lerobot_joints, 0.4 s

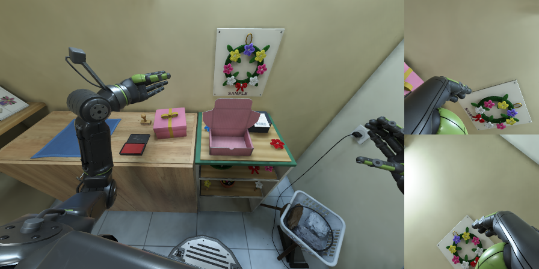R joints -2 19 43 125 -75 52 -153, 392 -321 1114, 42 89 16, 81 -45 39, 96, tips 15 -12 123, 21 106 124, 4 106 125, -13 107 122, -28 104 102. L joints 29 29 12 131 47 -74 113, 499 236 1173, 58 -80 11, -79 -53 31, 96, tips 15 12 123, 21 -106 124, 4 -106 125, -13 -107 122, -28 -104 102. Torso joints 374. Base. Camera 97 19 1346, 69 16 -71, 22 -97 0
{"right_j1.pos": -2.1, "right_j2.pos": 19.2, "right_j3.pos": 43.2, "right_j4.pos": 124.9, "right_j5.pos": -75.4, "right_j6.pos": 52.3, "right_j7.pos": -152.6, "right_grip.pos": 100, "right_thumb_x.pos": 14.9, "right_thumb_y.pos": -12.0, "right_thumb_z.pos": 123.1, "right_index_x.pos": 21.1, "right_index_y.pos": 105.6, "right_index_z.pos": 124.2, "right_middle_x.pos": 3.9, "right_middle_y.pos": 106.3, "right_middle_z.pos": 125.3, "right_ring_x.pos": -12.5, "right_ring_y.pos": 106.7, "right_ring_z.pos": 121.6, "right_little_x.pos": -28.1, "right_little_y.pos": 104.3, "right_little_z.pos": 102.2, "left_j1.pos": 29.1, "left_j2.pos": 29.5, "left_j3.pos": 11.9, "left_j4.pos": 131.4, "left_j5.pos": 46.5, "left_j6.pos": -73.9, "left_j7.pos": 112.9, "left_grip.pos": 100, "left_thumb_x.pos": 15.0, "left_thumb_y.pos": 12.0, "left_thumb_z.pos": 123.1, "left_index_x.pos": 21.1, "left_index_y.pos": -105.6, "left_index_z.pos": 124.2, "left_middle_x.pos": 4.0, "left_middle_y.pos": -106.2, "left_middle_z.pos": 125.3, "left_ring_x.pos": -12.6, "left_ring_y.pos": -106.9, "left_ring_z.pos": 121.5, "left_little_x.pos": -28.2, "left_little_y.pos": -104.4, "left_little_z.pos": 102.2, "t1.pos": 374.2, "forward.pos": 0.0, "left.pos": 0.0, "turn_left.pos": 0.0}

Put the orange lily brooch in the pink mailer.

{"right_j1.pos": -2.1, "right_j2.pos": 19.2, "right_j3.pos": 42.9, "right_j4.pos": 125.4, "right_j5.pos": -75.8, "right_j6.pos": 52.1, "right_j7.pos": -152.3, "right_grip.pos": 100, "right_thumb_x.pos": 14.9, "right_thumb_y.pos": -12.0, "right_thumb_z.pos": 123.1, "right_index_x.pos": 21.1, "right_index_y.pos": 105.6, "right_index_z.pos": 124.3, "right_middle_x.pos": 3.9, "right_middle_y.pos": 106.3, "right_middle_z.pos": 125.3, "right_ring_x.pos": -12.6, "right_ring_y.pos": 106.7, "right_ring_z.pos": 121.6, "right_little_x.pos": -28.1, "right_little_y.pos": 104.3, "right_little_z.pos": 102.2, "left_j1.pos": 28.7, "left_j2.pos": 29.7, "left_j3.pos": 12.5, "left_j4.pos": 131.2, "left_j5.pos": 47.1, "left_j6.pos": -73.7, "left_j7.pos": 112.7, "left_grip.pos": 100, "left_thumb_x.pos": 15.0, "left_thumb_y.pos": 12.0, "left_thumb_z.pos": 123.1, "left_index_x.pos": 21.1, "left_index_y.pos": -105.6, "left_index_z.pos": 124.2, "left_middle_x.pos": 4.0, "left_middle_y.pos": -106.2, "left_middle_z.pos": 125.3, "left_ring_x.pos": -12.6, "left_ring_y.pos": -106.9, "left_ring_z.pos": 121.5, "left_little_x.pos": -28.2, "left_little_y.pos": -104.4, "left_little_z.pos": 102.2, "t1.pos": 374.2, "forward.pos": 61.6, "left.pos": -86.4, "turn_left.pos": 7.8}
